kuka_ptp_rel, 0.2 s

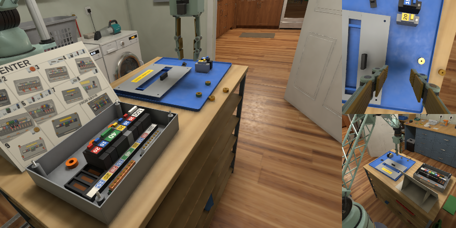R joints -20 50 78 -1 52 108, 897 312 1034, -1 -1 -100, 100 5 -1, 60. Torso joints 220. Base. Camera 1305 -487 1312, -46 69 -55, 86 51 -9

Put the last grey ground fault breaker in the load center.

PTP_REL {A1 -2.81, A2 1.47, A3 -3.33, A4 0.00, A5 1.85, A6 2.81}
